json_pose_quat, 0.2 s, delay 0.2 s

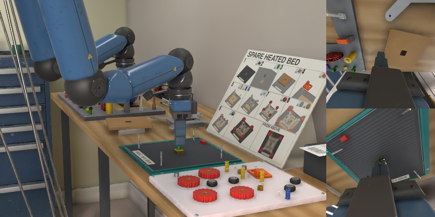R 459 -51 30, 1 0 -100, -27 -96 0, 6. L 440 385 71, 0 1 -100, -19 -98 -1, 0. Base. Camera -98 -1289 405, 37 91 -20, 93 -38 0
{"right": {"position": [0.459, -0.051, 0.030], "rotation": [0.001, -0.991, 0.136, -0.005], "gripper": 0.006}, "left": {"position": [0.440, 0.385, 0.071], "rotation": [0.003, -0.996, 0.093, -0.001], "gripper": 0.000}, "base": [0.000, 0.000, 0.000]}

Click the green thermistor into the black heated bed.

{"right": {"position": [0.459, -0.052, 0.029], "rotation": [-0.001, -0.991, 0.137, -0.005], "gripper": 0.021}, "left": {"position": [0.440, 0.385, 0.072]}}
